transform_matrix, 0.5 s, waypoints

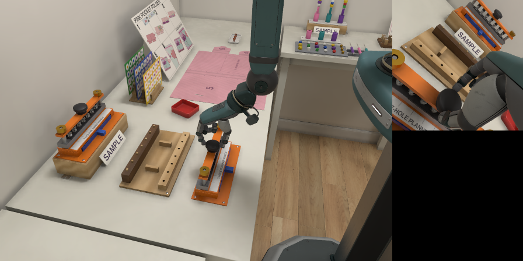R 476 -54 905, 0 0 -100, 99 -17 0, 24, tips 15 19 124, 17 72 125, 7 45 63. Base. Camera 469 657 1486, 6 -79 -60, -100 -8 0
matrix: 0.166 0.986 0.001 0.476 0.986 -0.166 0.000 -0.054 0.000 0.001 -1.000 0.905; gripper: 0.024; thumb: 0.015 0.019 0.124; index: 0.017 0.072 0.125; middle: 0.007 0.045 0.063
base: 0.000 0.000 0.000

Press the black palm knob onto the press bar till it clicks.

matrix: 0.166 0.986 0.001 0.476 0.986 -0.166 -0.001 -0.054 -0.001 0.001 -1.000 0.906; gripper: 0.042; thumb: 0.015 0.008 0.124; index: 0.016 0.086 0.125; middle: 0.006 0.044 0.073
